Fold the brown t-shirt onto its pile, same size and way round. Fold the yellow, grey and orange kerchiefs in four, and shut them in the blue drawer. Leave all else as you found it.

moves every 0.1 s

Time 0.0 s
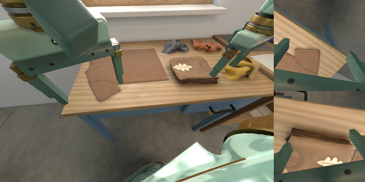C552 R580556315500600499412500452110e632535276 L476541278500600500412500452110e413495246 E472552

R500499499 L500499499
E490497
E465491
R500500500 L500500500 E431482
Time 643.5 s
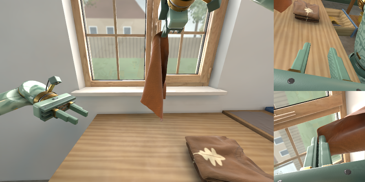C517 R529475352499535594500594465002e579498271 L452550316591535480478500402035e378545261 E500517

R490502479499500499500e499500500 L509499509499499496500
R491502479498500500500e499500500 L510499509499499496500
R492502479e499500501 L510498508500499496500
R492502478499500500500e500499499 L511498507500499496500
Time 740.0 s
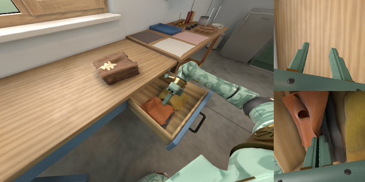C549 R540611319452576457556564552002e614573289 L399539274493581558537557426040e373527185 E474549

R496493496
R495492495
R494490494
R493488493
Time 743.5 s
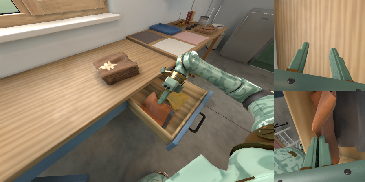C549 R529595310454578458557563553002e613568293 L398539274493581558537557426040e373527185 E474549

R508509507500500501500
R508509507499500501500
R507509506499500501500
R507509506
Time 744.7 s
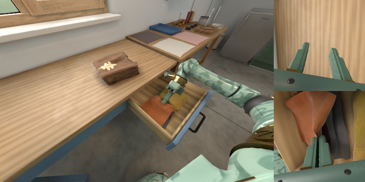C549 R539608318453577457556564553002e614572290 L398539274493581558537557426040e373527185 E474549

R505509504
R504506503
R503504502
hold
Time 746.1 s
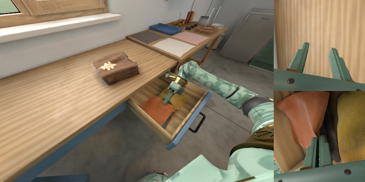C549 R542613321452576457555565552002e614573289 L398539274493581558537557426040e373527185 E474549

hold
hold
hold
R500500500500500500516
hold
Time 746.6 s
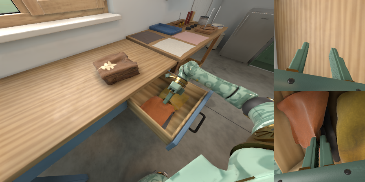C549 R542613321452576457556565552018e614573289 L398539274493581558537557426040e373527185 E474549

hold
hold
R501498500
R503496502
R505494504
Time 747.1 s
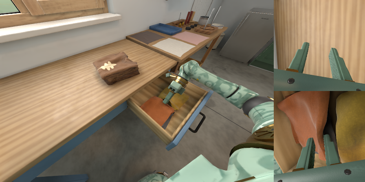C549 R542612322452576457555565552018e614573289 L398539274493581558537557426040e373527185 E474549

R507492505
R508489507500500500504
R510487508
R511486509
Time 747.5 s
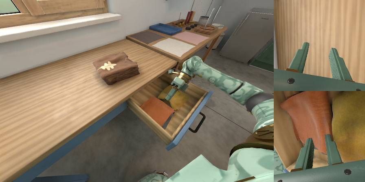C549 R546607325452576457556565552022e615570290 L398539274493581558537557426040e373527185 E474549

R511485509
R510484509
R508484507501500499500
R506485505503500497500
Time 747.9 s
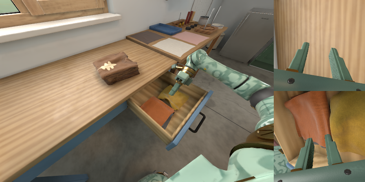C549 R550601329452577458556564553022e616565292 L398539274493581558537557426040e373527185 E474549

R504486503507500493500
R502486502509500490500
R501485502510500488500
R501486503510500489500
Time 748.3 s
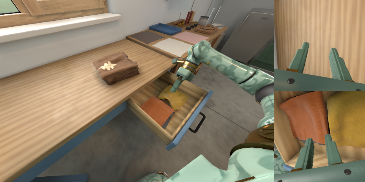C549 R551595330464588468564548560022e617559294 L398539274492581558537557426040e373527185 E474549

R500488503509499490500
R499490502507499492500
R499492501505500495500
R500495500503500497500
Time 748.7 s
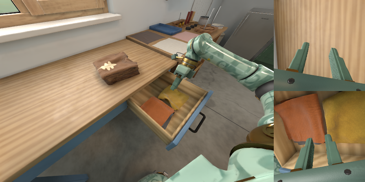C549 R551591331473594477568535564022e616557296 L398539274493581558537557426040e373527185 E474549

hold
hold
hold
R500500499500503499500
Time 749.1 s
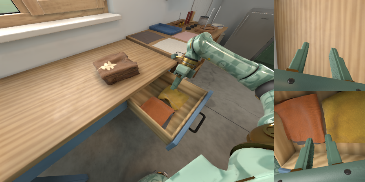C549 R551591331474594477569534564022e616556296 L398539274493581558537557426040e373527185 E474549

R500500500500506498500
R500500500500509497500
R499500500499511496500
R499501500499514495500
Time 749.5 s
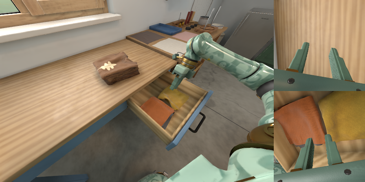C549 R550591331476595480579531554022e616555296 L398539274493581558537557426040e373527185 E474549

R500502501500516494500
R500503500500517494500
R500502500499517495500
R500503500499517494500
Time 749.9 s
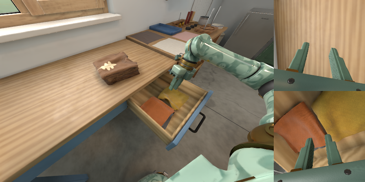C549 R550592331480597485592524532022e617554296 L398539274493581558537557426040e373527185 E474549

R500504500499517494500
R499504500500517494500
R500504500500517494500
R500504500499517494500
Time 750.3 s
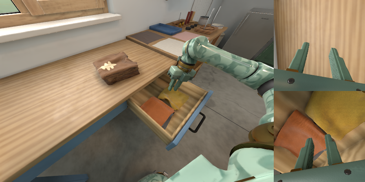C549 R550594332485598489598516508022e616554297 L398539274493581558537557426040e373527185 E474549

R500504500499517494500
R499505500500517495500
R499505499501517496500
R499505499501518496500
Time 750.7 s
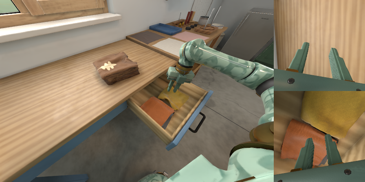C549 R550597332490599492598509483022e615554298 L398539274493581558537557426040e373527185 E474549

R499505500501518496500
R499506500501518497500
R499507499501518497500
R499508499501517497500
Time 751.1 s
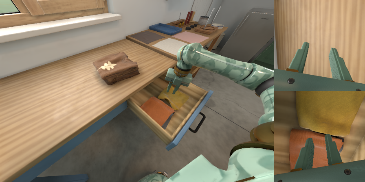C549 R550600332493600496590505458022e615554298 L398539274493581558537557426040e373527185 E474549

R499509499501517497500
R500509500501518496500
R500510499501518496500
R499510499501517497500
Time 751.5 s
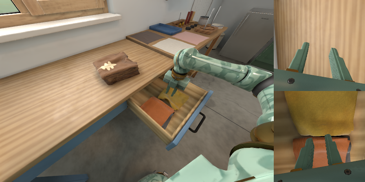C549 R549604332498600499577501436022e614555299 L398539274493581558537557426040e373527185 E474549

R500512499501516497500
R500514500501511498500
R500517500501506499500
R500518500e499511497
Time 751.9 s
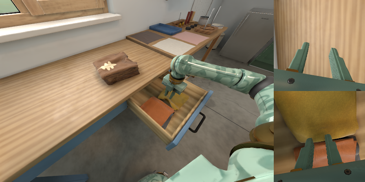C549 R549611332500600500567500426022e613558299 L398539274493581558537557426040e373527185 E474549

R501517499
R500514499500500500500
R500510500
hold
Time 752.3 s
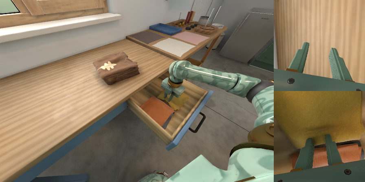C549 R549616331500600500567500426022e613561298 L399539274493581558537557426040e373527185 E474549

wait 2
R500500499
hold
R500501499
hold
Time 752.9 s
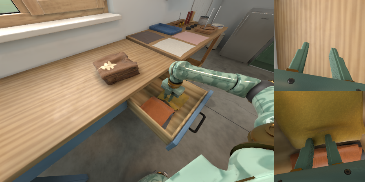C549 R549616331500600500567500426022e613561298 L399539274493581558537557426040e373527185 E474549

R500501500
hold
R501501499
R501501499
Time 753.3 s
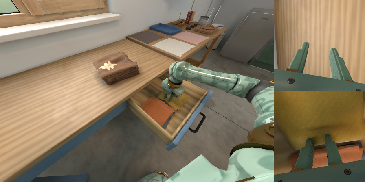C549 R549617331500600500567500426022e613562298 L399539274493581558537557426040e373527185 E474549

R500500500500500500506
hold
hold
hold
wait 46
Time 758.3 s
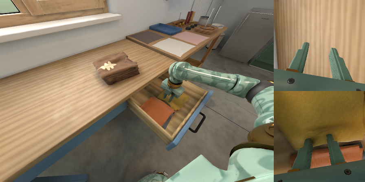C549 R549617331500600500567500426028e613562298 L399539274493581558537557426040e373527185 E474549

R500499499500500500505
hold
R501499500
R501498500
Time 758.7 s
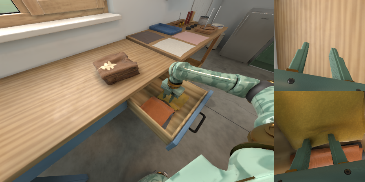C549 R549617331500600500567500426033e613562298 L399539274493581558537557426040e373527185 E474549

R500497500500500500506
R500499499
R500501499500500500505
hold
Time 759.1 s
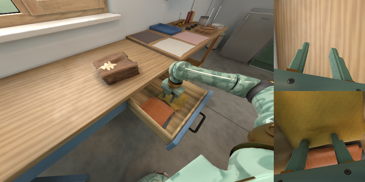C549 R549617331500600500567500426044e613561298 L399539274493581558537557426040e373527185 E474549

R500500500
hold
hold
R500495500
R500490500
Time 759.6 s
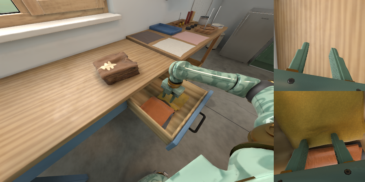C549 R549616332500600500567500426044e613561298 L399539274493581558537557426040e373527185 E474549

R501483500
R502477500
R502472499500500501500
R503468499501500503497
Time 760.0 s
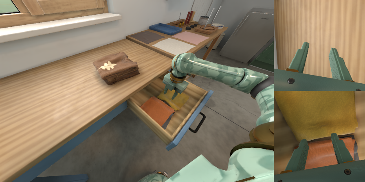C549 R550607331500600500567500425044e614557299 L399539274493581558537557426040e373527185 E474549

R505467498501500503500
R507468497500500503500
R509471496501500504500
R512475495501500504493
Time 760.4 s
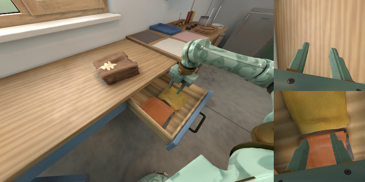C549 R553593330494600503566506425034e618549296 L399539274493581558537557426040e373527185 E474549

R516478493501499504500
R520480492501499505500
R522484491502500505500
R522487491502500505496
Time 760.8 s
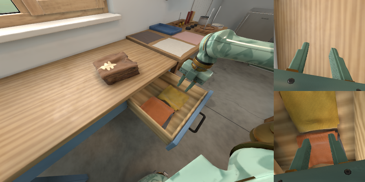C549 R561585327487599505566512426030e626534286 L398539274493581558537557426040e373527185 E474549

R518491493501500504500
R513494495
R507497497500500501500
hold
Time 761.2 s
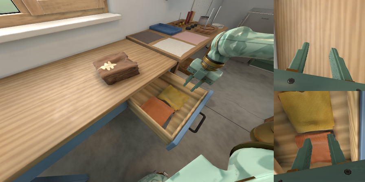C549 R566583325484599506566515426030e630524277 L398539274493581558537557426040e373527185 E474549

hold
hold
hold
R504500498500500501500
R508500496501500501496
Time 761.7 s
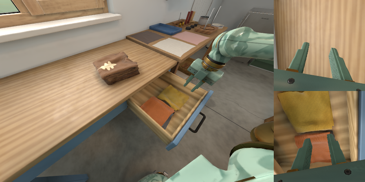C549 R567583325483598506566516426030e630523276 L399539274493581558537557426040e373527185 E474549

R513499494501500502500
R517499492501500503497
R521499491501500504500
R523499491502499504496
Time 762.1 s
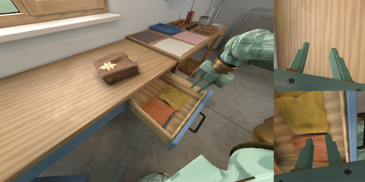C549 R573583322480598507565519427023e632517266 L399539274493581558537557426040e373527185 E474549

R524500491502499505500
R523500490501499505496e504496470
R522500491501500504500e503499473
R522500491502500504500e502500474
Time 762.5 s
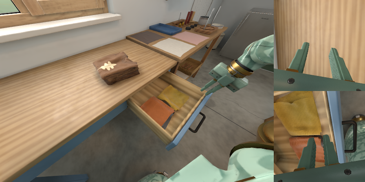C549 R583583319473596509564525428015e633514253 L398539274493581558537557426040e373527185 E474549

R523502490501499504500e501501475
R524504489501499504500
R523509489501499503500
R522513490501499503500
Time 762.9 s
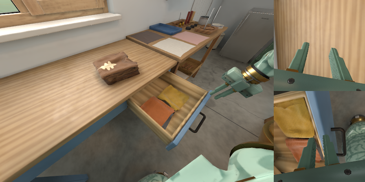C549 R594586314467594511564531429015e634515243 L399539274493581558537557426040e373527185 E474549

R519516492501499504500
R514518495501500504485
R508520498
R503520500
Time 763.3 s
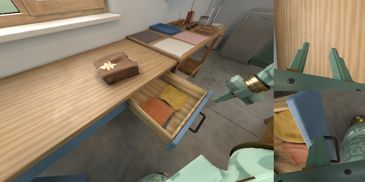C549 R599593312463592512562535430000e635519240 L399539274493581558537557426040e373527185 E474549

R501522501
R501524501
R500524501
R500522501
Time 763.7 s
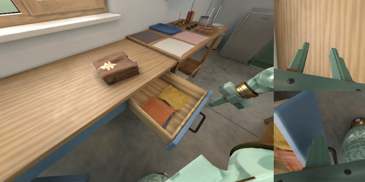C549 R599603312463592512563534430000e635522243 L399539274493581558537557426040e373527185 E474549

R500517501e502509507
R500512501
R499506500
hold
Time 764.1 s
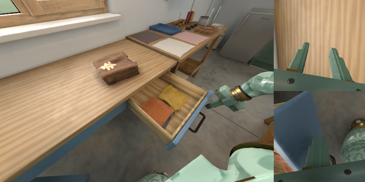C549 R599609313463592512563534430000e636525246 L398539274493581558537557426040e373527185 E474549

hold
hold
R499499502
R497499504501500501500
R494499507502500501500
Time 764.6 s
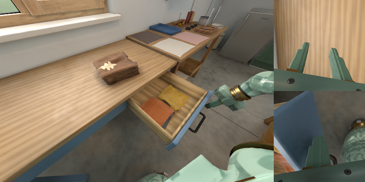C549 R598609314463592512562535430000e636525246 L398539274493581558537557426040e373527185 E474549

R492499509502500501500
R490499511502500502500
R486499515504500503500
R484499517504500503500
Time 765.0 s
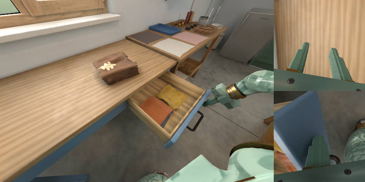C549 R595609317461591515562538431000e636526250 L398539274492581558537557426040e373527185 E474549

R484499517504500502500
R485499517504501502500
R484499517505501503500
R484498517505500503500
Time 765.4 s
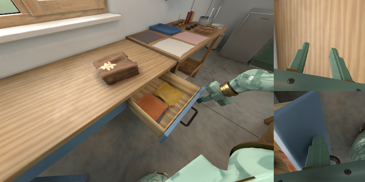C549 R590609322460590518561541432000e636528254 L398539274492581558537557426040e373527185 E474549

R484498517505500503500
R484498517505500503500
R484498516504501503500
R484498516504501503500
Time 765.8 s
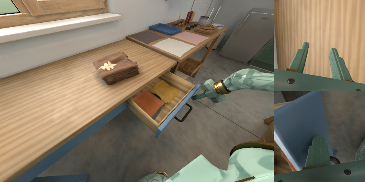C549 R584609328457587523559546434000e636529258 L398539274492581558537557426040e373527185 E474549

R483498516505500503500
R483498517505500503500
R483497516505500503500e499508510
R483497516504500504500
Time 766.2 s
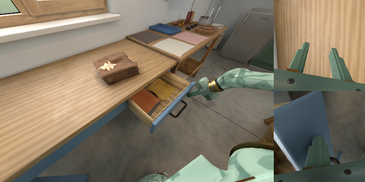C549 R579609334456585527558551436000e635531263 L398539274492581558537557426040e373527185 E474549

R483497516504500504500
R483497516505500503500
R483497516505500503500
R483497516504500503500
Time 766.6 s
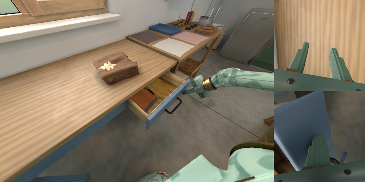C549 R574610340453583531556555438000e634533268 L398539274492581558537557426040e373527185 E474549

R482497516504500503500
R482497515504500503500
R482496515505500503500
R483496515505500503500
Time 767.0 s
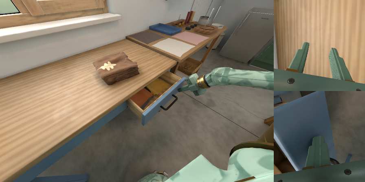C549 R569610345452581535554558440000e632535273 L398539274492581558537557426040e373527185 E474549

R482496516504500503500
R482496515504500503500
R482496515504500503500
R482496515504500503500
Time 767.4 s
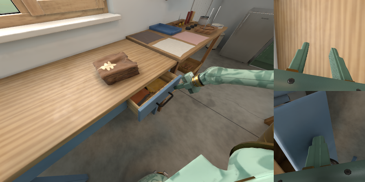C549 R564610350451578538552562441000e630537278 L398539274492581558537557426040e373527185 E474549

R482496515505500503500
R481496515505500504500
R482496515504500503500
R481495515504500503500
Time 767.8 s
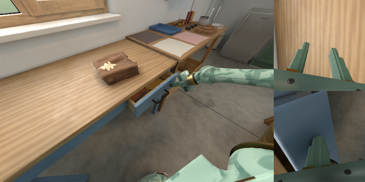C549 R559610355450576542550565443000e628539283 L398539274492581558537557426040e373527185 E474549

R482495515504500503500
R483495514504499503500
R484495512504499503500
R486495509
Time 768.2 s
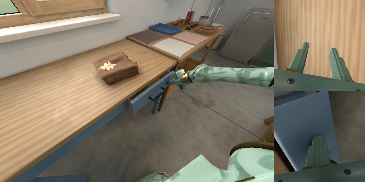C549 R554610361449573545549568445000e625541287 L398539274492581558537557426040e373527185 E474549

R489495507503500503500
R491495504
R493495503502499502500
hold
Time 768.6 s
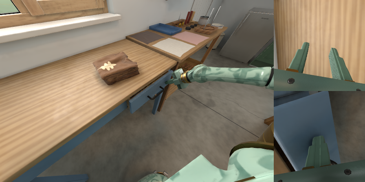C549 R553610362449572546548569446000e624541288 L398539274492581558537557426040e373527185 E474549

hold
hold
R492495503
R491495504
R490495505
